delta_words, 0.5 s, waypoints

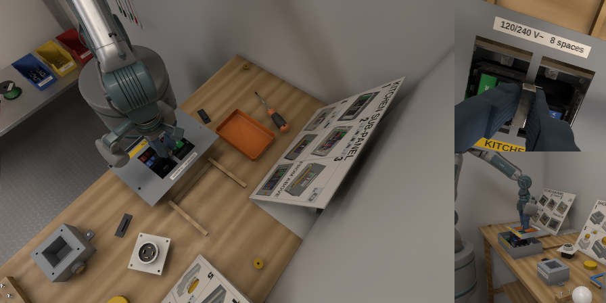R -178 589 302, 0 100 -2, -62 -1 -78, 13. Base. Camera 713, 0 89 45, 100 1 0

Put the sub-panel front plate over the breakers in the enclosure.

R left 35 down 16 away 27 tipaway 0 close 13 B500500500
